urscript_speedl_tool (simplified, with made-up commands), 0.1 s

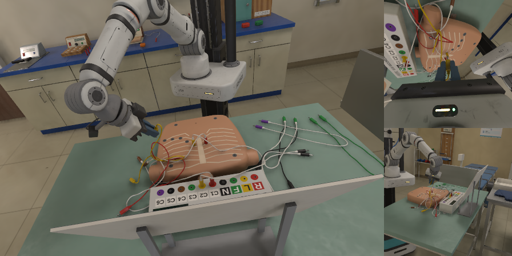R -173 387 497, 40 82 40, -41 -24 88, 11. Base. Camera 1374, -9 62 78, 99 14 0

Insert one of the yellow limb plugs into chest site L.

speedl(in_tool([0.045, -0.084, 0.092, 0.22, -0.27, -0.71]), a=5)
rq_move(254)
set_base([0.000, 0.000, 0.00])
